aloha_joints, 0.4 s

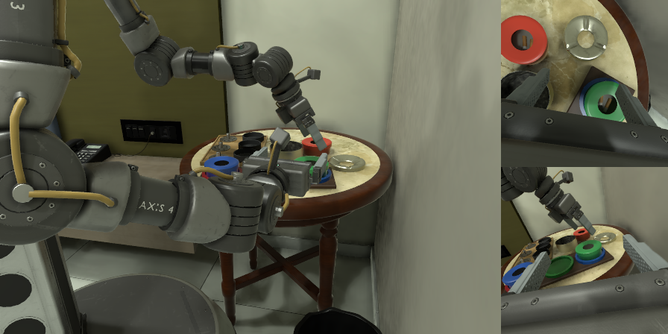R joints -18 10 -7 91 -36 19 -4, 395 -105 270, 72 69 0, 69 -72 0, 110. L joints 23 11 -45 86 -19 -69 -126, 554 70 232, 48 -10 -87, -20 -98 0, 100. Torso joints 664. Base. Camera 56 -697 532, 36 85 -38, 91 -40 -4
[0.397, 0.184, -0.782, 1.498, -0.336, -1.200, -2.202, 0.91, -0.314, 0.177, -0.119, 1.583, -0.628, 0.337, -0.078, 1.00, 0.664, 0.000, 0.000, 0.000]

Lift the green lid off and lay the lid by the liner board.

[0.382, 0.163, -0.896, 1.540, -0.287, -1.203, -2.223, 0.91, -0.315, 0.177, -0.119, 1.583, -0.627, 0.336, -0.078, 1.00, 0.664, 0.000, 0.000, 0.000]
